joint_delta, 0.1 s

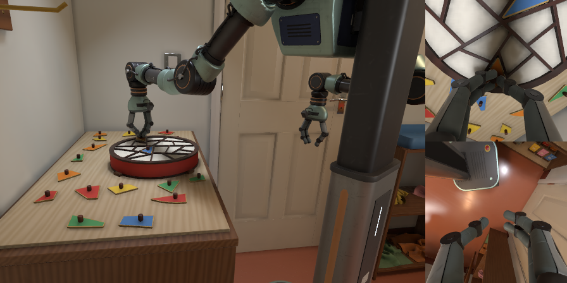R joints -46 -4 140 -2 -94 0, 181 -231 75, 0 0 -100, 100 -6 0, 25, tips 0 -22 146, 12 21 146, -12 21 146. L joints 36 8 59 6 -95 -90, 599 307 90, 0 0 -100, -7 100 0, 0, tips 0 9 144, 12 -6 145, -12 -9 146. Torso joints 854. Base. Camera -379 769 382, 73 -62 -29, -64 -77 3

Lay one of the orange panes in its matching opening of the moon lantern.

R500500500500500500499t500500500i500500501m500500501 L499499490499512500500t500497499i500502499m500504499 B500500500
